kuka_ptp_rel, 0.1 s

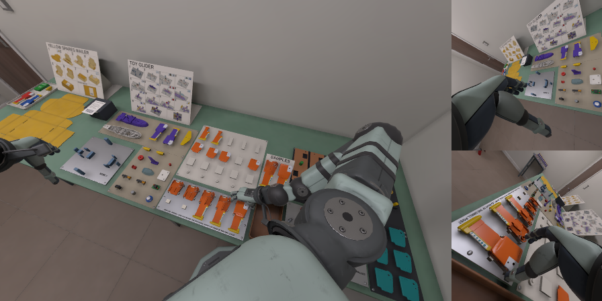R joints 82 78 27 136 -20 32 -121, 274 -217 54, 1 4 -100, 84 54 3, 73, tips 13 -4 104, 20 83 106, 6 82 105, -8 34 55. L joints 158 28 28 113 39 -9 -16, 520 212 389, 0 0 -100, -100 0 0, 81, tips 13 10 103, 18 -89 104, 3 -89 105, -11 -90 102. Torso joints 828. Base. Head -31 54. Camera 115 -39 748, 50 -30 -81, -52 -85 0

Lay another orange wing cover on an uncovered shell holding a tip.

R: PTP_REL {A1 0.26, A2 0.27, A3 0.29, A4 -0.34, A5 -0.54, A6 1.79, A7 2.77}
R: GRIP(73.1)
